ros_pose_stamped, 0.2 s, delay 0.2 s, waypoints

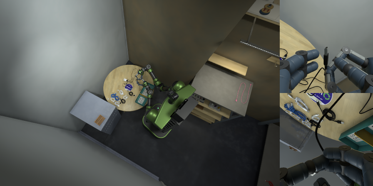R 607 -115 203, -20 78 -59, -67 -55 -50, 0, tips 0 -4 129, 12 4 130, -12 4 130. L 584 -100 228, 98 20 -7, 20 -73 65, 25, tips 0 22 145, 12 -20 147, -12 -21 147. Base. Camera -14 525 1984, 24 -27 -93, -73 -69 1
right_pose: {position: {x: 0.6067, y: -0.1153, z: 0.2034}, orientation: {x: -0.844, y: 0.286, z: 0.249, w: 0.380}}
right_gripper: {position: 0.0000}
right_thumb: {thumb_x: 0.0000, thumb_y: -0.0044, thumb_z: 0.1289}
right_index: {index_x: 0.0115, index_y: 0.0044, index_z: 0.1302}
right_middle: {middle_x: -0.0115, middle_y: 0.0044, middle_z: 0.1302}
left_pose: {position: {x: 0.5838, y: -0.1000, z: 0.2283}, orientation: {x: 0.658, y: 0.323, z: 0.658, w: 0.173}}
left_gripper: {position: 0.0253}
left_thumb: {thumb_x: 0.0000, thumb_y: 0.0218, thumb_z: 0.1450}
left_index: {index_x: 0.0115, index_y: -0.0205, index_z: 0.1466}
left_middle: {middle_x: -0.0115, middle_y: -0.0207, middle_z: 0.1465}
base: {forward: 0.0000, left: 0.0000, turn_left: 0.000}

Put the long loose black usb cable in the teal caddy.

right_pose: {position: {x: 0.6067, y: -0.1162, z: 0.2042}, orientation: {x: -0.844, y: 0.286, z: 0.249, w: 0.379}}
right_thumb: {thumb_x: 0.0000, thumb_y: -0.0024, thumb_z: 0.1270}
right_index: {index_x: 0.0115, index_y: 0.0025, index_z: 0.1291}
right_middle: {middle_x: -0.0115, middle_y: 0.0027, middle_z: 0.1291}
left_pose: {position: {x: 0.5974, y: -0.0967, z: 0.2273}, orientation: {x: 0.660, y: 0.323, z: 0.655, w: 0.174}}
left_gripper: {position: 0.0240}
left_thumb: {thumb_x: 0.0000, thumb_y: 0.0203, thumb_z: 0.1450}
left_index: {index_x: 0.0115, index_y: -0.0185, index_z: 0.1465}
left_middle: {middle_x: -0.0115, middle_y: -0.0188, middle_z: 0.1465}
base: {forward: -0.0002, left: -0.0001, turn_left: 0.000}
